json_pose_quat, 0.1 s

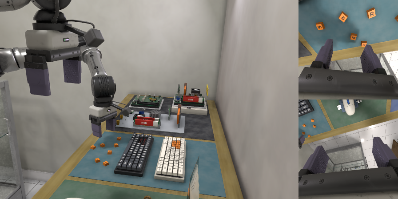R 614 -96 333, 0 0 -100, 0 -100 0, 94. L 537 250 63, 0 0 -100, -32 -95 0, 60. Base. Camera 923 -501 452, -26 92 -30, 96 28 3
{"right": {"position": [0.614, -0.096, 0.333], "rotation": [0.000, 1.000, 0.000, 0.000], "gripper": 0.094}, "left": {"position": [0.537, 0.250, 0.063], "rotation": [0.001, -0.987, 0.160, 0.001], "gripper": 0.060}, "base": [0.000, 0.000, 0.000]}

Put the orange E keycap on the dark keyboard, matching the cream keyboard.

{"left": {"position": [0.536, 0.242, 0.048], "rotation": [0.001, -0.986, 0.165, 0.001], "gripper": 0.021}}
